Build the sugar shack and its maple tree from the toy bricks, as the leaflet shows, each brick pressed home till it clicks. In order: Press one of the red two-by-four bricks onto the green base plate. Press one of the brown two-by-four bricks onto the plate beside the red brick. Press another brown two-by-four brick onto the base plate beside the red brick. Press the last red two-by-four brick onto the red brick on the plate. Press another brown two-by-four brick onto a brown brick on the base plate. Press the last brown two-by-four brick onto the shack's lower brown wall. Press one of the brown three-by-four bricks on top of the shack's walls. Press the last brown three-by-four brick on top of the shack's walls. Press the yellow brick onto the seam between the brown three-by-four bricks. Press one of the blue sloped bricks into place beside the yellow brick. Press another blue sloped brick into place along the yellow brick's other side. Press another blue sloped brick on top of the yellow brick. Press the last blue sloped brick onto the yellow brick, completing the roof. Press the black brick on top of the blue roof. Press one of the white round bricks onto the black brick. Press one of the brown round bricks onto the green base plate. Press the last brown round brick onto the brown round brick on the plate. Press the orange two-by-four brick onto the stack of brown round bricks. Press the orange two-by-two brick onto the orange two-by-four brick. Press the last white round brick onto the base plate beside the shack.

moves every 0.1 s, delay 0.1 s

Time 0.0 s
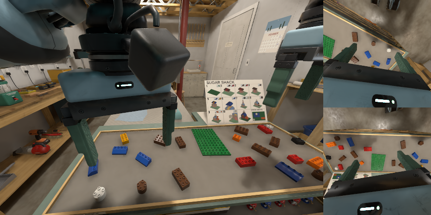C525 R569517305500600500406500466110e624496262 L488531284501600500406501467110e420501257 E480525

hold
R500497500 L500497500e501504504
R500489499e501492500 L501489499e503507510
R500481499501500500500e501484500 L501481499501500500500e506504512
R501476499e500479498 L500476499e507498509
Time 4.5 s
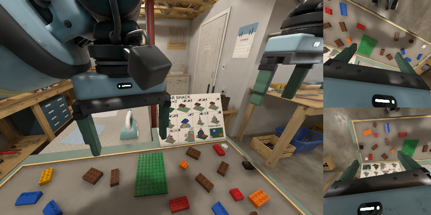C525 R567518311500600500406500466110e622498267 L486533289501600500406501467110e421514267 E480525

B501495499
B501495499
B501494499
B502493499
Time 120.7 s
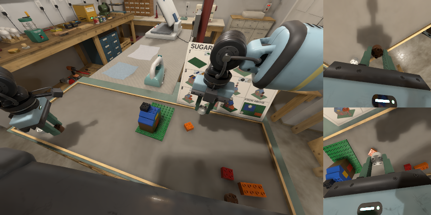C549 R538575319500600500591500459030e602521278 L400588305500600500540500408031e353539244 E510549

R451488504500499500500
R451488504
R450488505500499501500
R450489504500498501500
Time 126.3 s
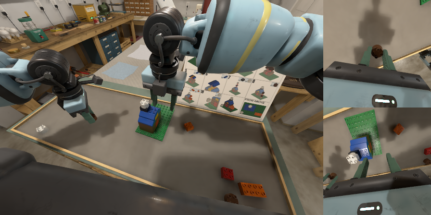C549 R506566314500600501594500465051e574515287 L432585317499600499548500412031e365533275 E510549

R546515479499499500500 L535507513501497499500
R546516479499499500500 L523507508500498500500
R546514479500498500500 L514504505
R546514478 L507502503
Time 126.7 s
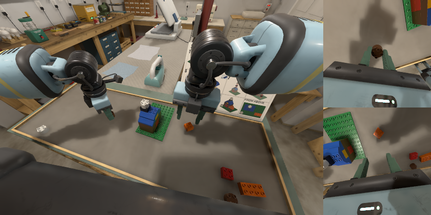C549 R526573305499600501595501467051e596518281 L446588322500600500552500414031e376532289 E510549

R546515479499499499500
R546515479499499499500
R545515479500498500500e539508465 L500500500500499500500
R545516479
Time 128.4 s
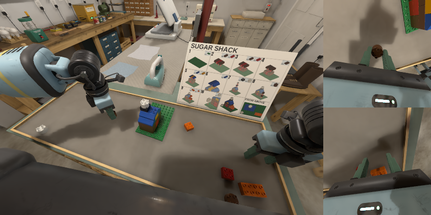C549 R581592279500600500596500473051e640534231 L447588322500600500553500415031e377532291 E510549

B497506495
B494512491
B492519486
B489524482
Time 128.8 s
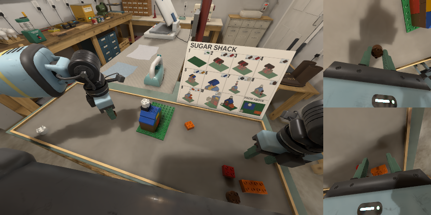C549 R580592279500600500596500473051e640534232 L447588322500600500553500415031e377532290 E510549

B487528478
B486532476
L500500499 B485534475
B485534474
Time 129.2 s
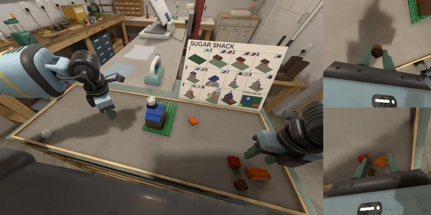C549 R580592279500600500596500473051e641534233 L447588322500600500553500415031e378532290 E510549

R499500500 B486533475
B486531476
B487528479
B490523482
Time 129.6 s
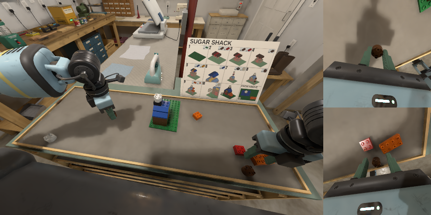C549 R580592279500600500596500473051e642534233 L447588322500600500553500415031e378532290 E510549

B492518486
B494512490
B497506495
hold
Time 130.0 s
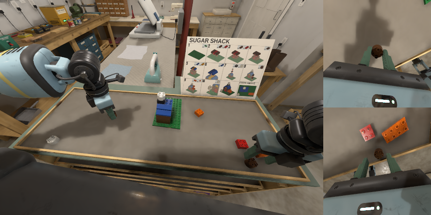C549 R581592279500600500596500473051e641534231 L448588322500600500553500415031e378532291 E510549

hold
hold
hold
hold
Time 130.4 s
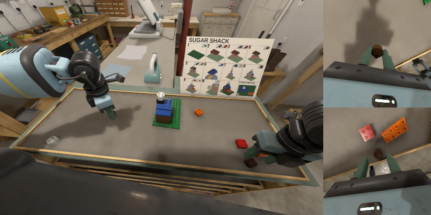C549 R580592279500600500596500473051e640534231 L447588322500600500553500415031e377532290 E510549

R500510499500501500500
R500521498
R500522498
R500516499
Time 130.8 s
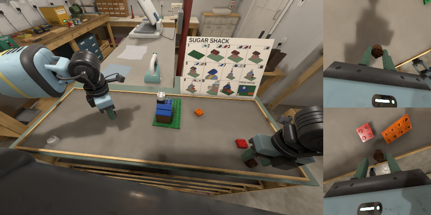C549 R580598278500600500596500472051e640536231 L447588322500600500553500415031e377532291 E510549

R499510500
R499506500
R500503500
hold
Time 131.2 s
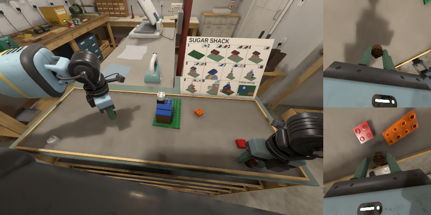C549 R580602278501600500596499472051e640538231 L447588322500600500553500415031e377532291 E510549

hold
R500500500500500501460
R500500500500500501460
R500500500500500500460
R500500500500500500469
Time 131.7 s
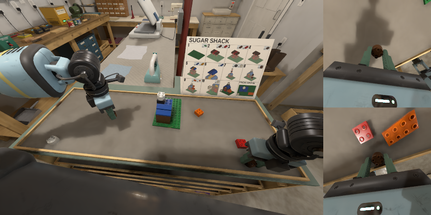C549 R581602278500600500596500472031e640538231 L447588322500600500553500415031e377532291 E510549

R500498500
R500491500
R499484502
R493482509500501499500
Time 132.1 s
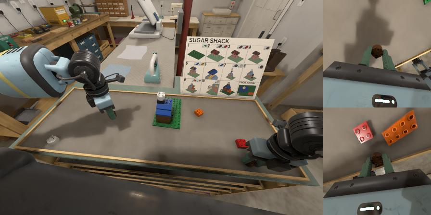C549 R580601278500600500596500472030e640538231 L447588322500600500553500415031e377532291 E510549

R485484518500502499500
R477489529500503500500e485491539
R471493536500504501500e478490546
R468495539500504500500
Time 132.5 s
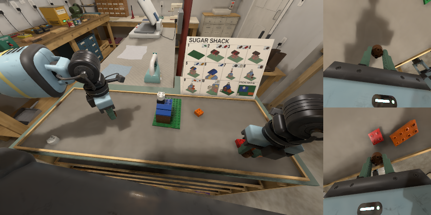C549 R574594286500600500595500469030e636535241 L447588322500600500553500415031e377532291 E510549

R468497540500504500500
R468498540500504500500
R468496540501504500500
R468496540501504500500
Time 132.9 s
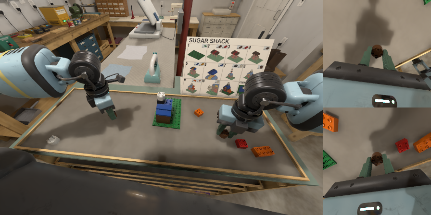C549 R561592304500600499593499463030e624533262 L447588322500600500553500415031e377532291 E510549

R468497540501504501500e464496532
R468498540501504501500
R468498541501504500500
R468499541500504500500
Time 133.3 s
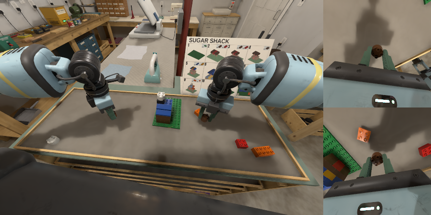C549 R546591322500600500590500457030e608532277 L447588322500600500553500415031e377532291 E510549

R468500540500504500500
R468501540501505500500
R469501540501504500500
R472502537501504500500
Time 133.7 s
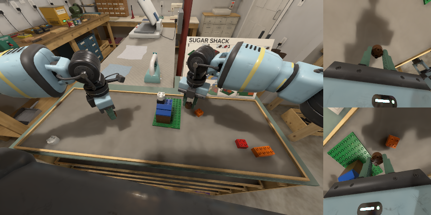C549 R532590340500600499587500451030e587533287 L447588322500600500553500415031e377532291 E510549

R476503532501503500500
R482502524501502500500
R488502516
R495503508501501500500
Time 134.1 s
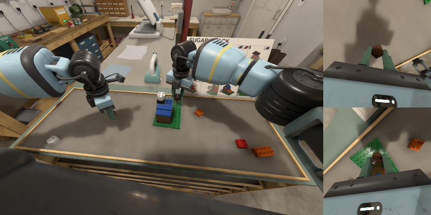C549 R522591354500600499585500447030e567535292 L447588322500600500553500415031e377532291 E510549

R500504502
R501503501
hold
R500501500
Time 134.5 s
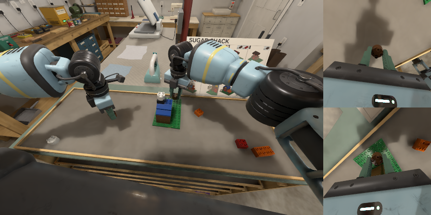C549 R520592356500600500585500447030e563536292 L447588322500600500553500415031e377532291 E510549

hold
hold
hold
hold
R503505498
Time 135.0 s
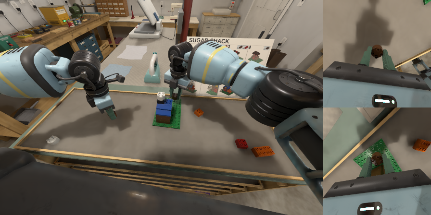C549 R520593356500600500585500447030e563536292 L447588322500600500553500415031e377532291 E510549

R505509496
R504511498
R501511500
R500511500
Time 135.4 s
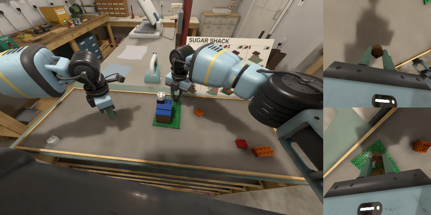C549 R522596355500600500585500447030e566537292 L447588322500600500553500415031e377532291 E510549

R500508500
R500505501
R500503501
R499502500
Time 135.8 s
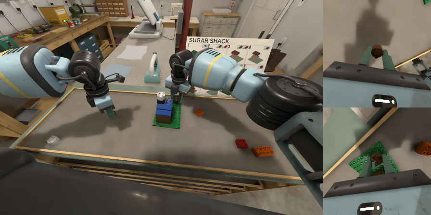C549 R522600355500600500585500447030e565539292 L447588322500600500553500415031e377532291 E510549

R498501499
R499500498
R500500497
R501500499
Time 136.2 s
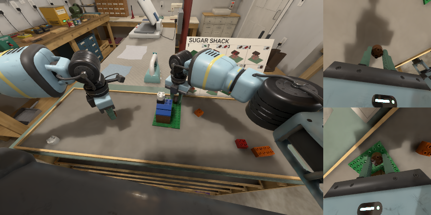C549 R522600355500600500585500447030e565539292 L447588322500600500553500415031e377532291 E510549

R502500500
R501500502
R500501502
R499506501
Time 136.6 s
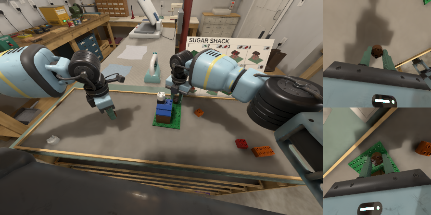C549 R522600355500600500585500447030e566539292 L447588322500600500553500415031e377532291 E510549

R499510500
R499512501
R499511501
hold
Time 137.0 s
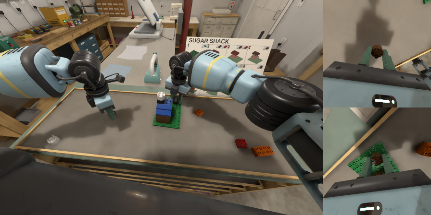C549 R522601355500600500585500447030e565540293 L447588322500600500553500415031e377532291 E510549

hold
R500506500
R500502500
R499501500
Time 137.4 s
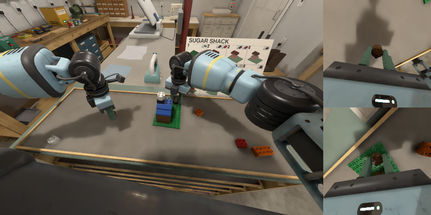C549 R522601355500600500585500447030e565540292 L447588322500600500553500415031e377532291 E510549

hold
hold
hold
R499501500500499500514
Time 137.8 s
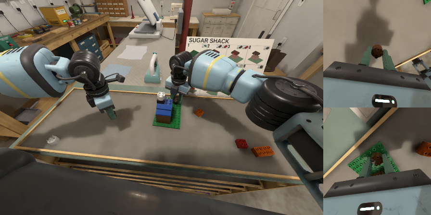C549 R522601355500600500585500447030e565540292 L447588322500600500553500415031e377532291 E510549

hold
hold
R501500500
R501498500 L502499501
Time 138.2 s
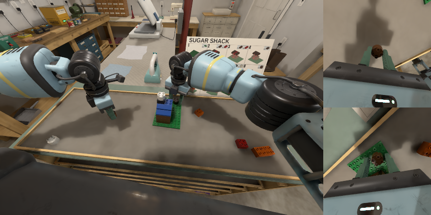C549 R522601355500600500585500447044e565540292 L447588322500600500553500415031e377532291 E510549

R501486500 L510494504
R502474499500500500539 L521487509
R510479492500498500500 L531481514500499500500
R519490484500496500500 L537478516
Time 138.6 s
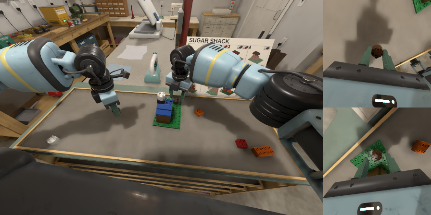C549 R523594354500600500585500448057e566537292 L454584325500600500553500415031e382531294 E510549

R530495476500493500500 L541475518501499500500
R536494471500491501500 L541475517
R537494468499491501500 L540475517500499500500e540484518
R537495467499491500500e548494480 L539476517e541483516
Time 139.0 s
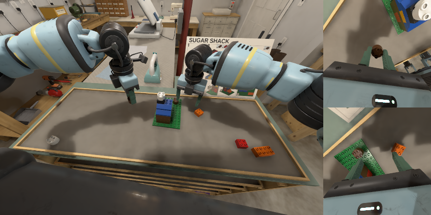C549 R536591343500600501590501457083e585534288 L472573332500600500554500416031e397525304 E510549

R538497468500491499500e544493478 L540476518500499500500
R538497469500491500500 L541477518501499500500
R538498468499491500500 L542487518501499500500
R538498468499491500500 L544497519
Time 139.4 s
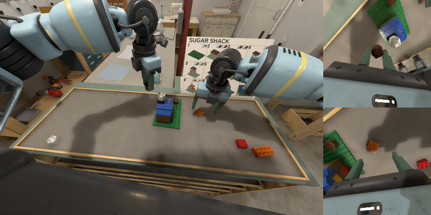C549 R552590328500600501595500470083e606532278 L490563340500600499555500417031e417519310 E510549

R538499468499491500500 L542511519
R538500468499491500500 L539522517501499500500
R537501469499491500500 L535531516
R537502469500491500500e529499461 L532535514
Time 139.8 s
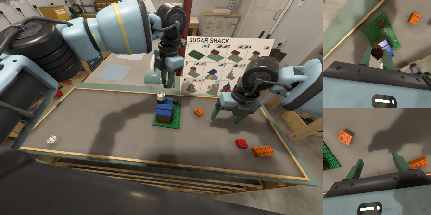C549 R569589314500600500599500484083e622532263 L508569348499600500556500417031e438521313 E510549

R538503468500491499500 L526536512501499499500
R538503468499491499500 L520532509
R537504468499491500500 L513527506
R536504470500491500500 L508518504
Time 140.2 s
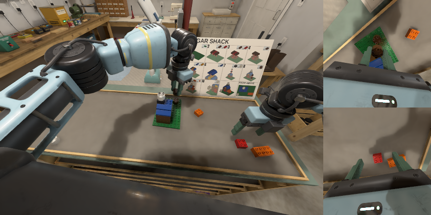C549 R585591300500600500600500498083e635534245 L519584352500600500557500418031e452529312 E510549

R530504475500493500500 L503511502500500500500
R523504480499495500500 L501507501
R516503487499496499500
R509502493
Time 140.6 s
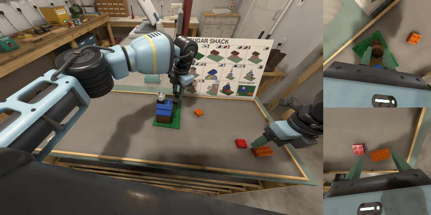C549 R597593289500600500600500508083e641536227 L520588353500600500557500418031e455532312 E510549

R504501497 L499501500
R501501499500500500500
hold
hold
hold
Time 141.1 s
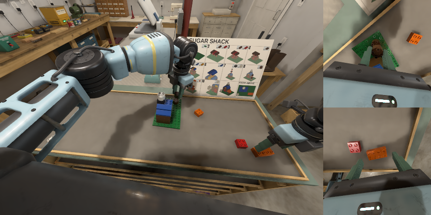C549 R599593288500600500600500509083e642537224 L520588353500600500557500418031e455533312 E510549

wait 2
R499509499 L499504502
R499519499 L498508503500499500500
R500520499 L498511502
R500516500 L499511501
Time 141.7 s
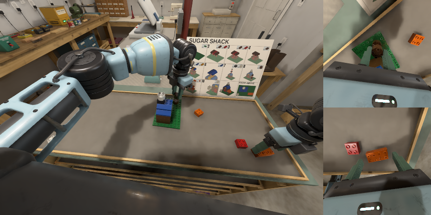C549 R599599287500600500600500509083e642538224 L519591354500600500558500418031e455533312 E510549

R500511500 L500510500
R500506500 L500508500
R500502500 L500506499
L500503498
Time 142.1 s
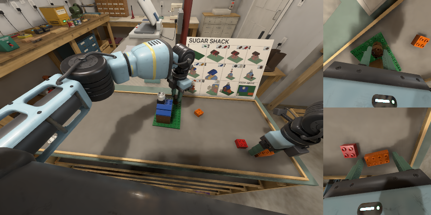C549 R599603287500600500600500509083e641539225 L519595354500600500558500419031e455536312 E510549

L501501499
L502500500
L501500502
L500500502
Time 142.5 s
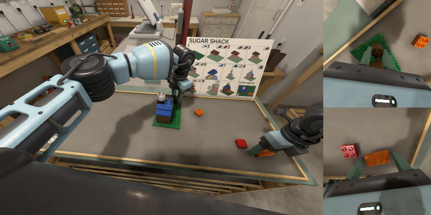C549 R599603287500600500600500509083e642539225 L520595354500600500558500418031e455536312 E510549

L498500501
L497500500
L498500499
L500501498
